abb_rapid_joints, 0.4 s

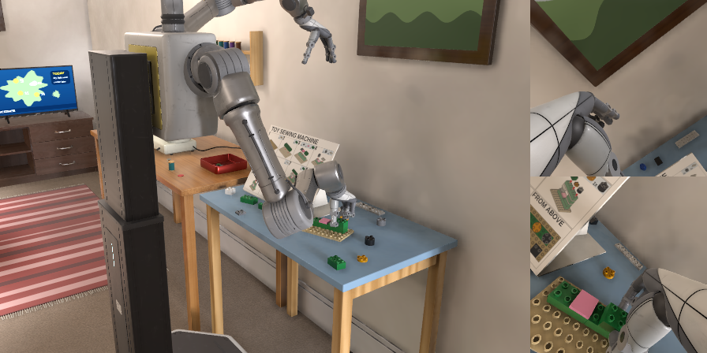R joints 6 32 -39 108 9 -60 33, 529 -198 33, -1 0 -100, 96 28 -1, 18, tips 16 25 121, 18 71 122, 7 48 68, -12 47 61. L joints 110 51 -79 95 -98 79 -111, 623 43 554, 0 0 -100, -100 0 0, 104, tips 9 10 133, 25 -112 135, 6 -113 135, -11 -113 131. Torso joints 816. Base. Camera -512 -1299 687, 53 79 -31, 83 -56 -1
T_ROB_R: MoveAbsJ [6.5,31.5,-39.4,108.2,8.9,-59.8,33.3], vmax, fine, tool0;
T_ROB_R: g_MoveTo 18.1;
T_ROB_R: Set_thumb [15.7,25.5,121.0];
T_ROB_R: Set_index [18.0,71.4,122.5];
T_ROB_R: Set_middle [7.2,48.2,67.9];
T_ROB_R: Set_ring [-11.6,46.8,60.6];
T_ROB_L: MoveAbsJ [109.5,51.0,-79.5,95.0,-98.5,79.4,-110.5], vmax, fine, tool0;
T_ROB_L: g_MoveTo 103.7;
T_ROB_L: Set_thumb [8.8,9.9,133.1];
T_ROB_L: Set_index [24.9,-112.5,134.8];
T_ROB_L: Set_middle [6.5,-112.6,135.3];
T_ROB_L: Set_ring [-11.4,-113.3,131.3];
Set_torso [815.7];
Set_base [0.0,0.0,0.0];

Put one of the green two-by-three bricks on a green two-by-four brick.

T_ROB_R: MoveAbsJ [8.4,34.4,-40.3,115.9,13.4,-64.7,30.8], vmax, fine, tool0;
T_ROB_R: g_MoveTo 30.1;
T_ROB_R: Set_thumb [14.6,18.7,122.0];
T_ROB_R: Set_index [17.0,81.8,122.6];
T_ROB_R: Set_middle [7.2,47.2,73.9];
T_ROB_R: Set_ring [-10.6,43.8,67.6];
